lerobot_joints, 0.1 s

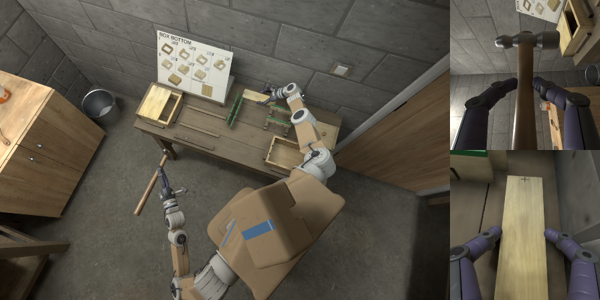R joints 45 33 79 14 -14 -62 2, 503 -566 16, 65 28 -71, 41 -91 2, 56, tips 0 -39 146, 0 34 147. L joints 7 29 -31 120 5 -24 27, 500 153 276, 90 -43 0, 0 0 -100, 15, tips 0 16 146, 0 -16 146. Torso joints 578. Base. Camera 93 140 1385, 23 -22 -95, -71 -70 -1
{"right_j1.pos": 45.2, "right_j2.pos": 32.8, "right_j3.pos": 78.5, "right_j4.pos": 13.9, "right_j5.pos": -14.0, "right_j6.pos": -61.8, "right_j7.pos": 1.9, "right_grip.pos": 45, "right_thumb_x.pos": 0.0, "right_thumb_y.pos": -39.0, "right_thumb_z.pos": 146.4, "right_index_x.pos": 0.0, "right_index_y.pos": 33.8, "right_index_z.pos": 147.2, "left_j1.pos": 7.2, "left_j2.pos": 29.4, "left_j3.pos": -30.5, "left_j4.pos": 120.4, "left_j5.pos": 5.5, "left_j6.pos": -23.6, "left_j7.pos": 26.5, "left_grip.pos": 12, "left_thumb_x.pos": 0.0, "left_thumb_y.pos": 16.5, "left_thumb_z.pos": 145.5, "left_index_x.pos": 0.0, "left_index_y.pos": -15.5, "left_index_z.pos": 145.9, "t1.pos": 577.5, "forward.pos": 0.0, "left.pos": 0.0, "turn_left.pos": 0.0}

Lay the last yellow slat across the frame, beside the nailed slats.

{"right_j1.pos": 46.3, "right_j2.pos": 34.1, "right_j3.pos": 79.7, "right_j4.pos": 11.8, "right_j5.pos": -10.3, "right_j6.pos": -63.0, "right_j7.pos": -1.6, "right_grip.pos": 29, "right_thumb_x.pos": 0.0, "right_thumb_y.pos": -10.9, "right_thumb_z.pos": 138.3, "right_index_x.pos": 0.0, "right_index_y.pos": -0.7, "right_index_z.pos": 134.1, "left_j1.pos": 7.2, "left_j2.pos": 29.3, "left_j3.pos": -30.5, "left_j4.pos": 120.3, "left_j5.pos": 5.6, "left_j6.pos": -23.4, "left_j7.pos": 26.6, "left_grip.pos": 1, "left_thumb_x.pos": 0.0, "left_thumb_y.pos": -9.0, "left_thumb_z.pos": 133.2, "left_index_x.pos": 0.0, "left_index_y.pos": 24.1, "left_index_z.pos": 120.0, "t1.pos": 577.5, "forward.pos": 0.0, "left.pos": 0.0, "turn_left.pos": 0.0}
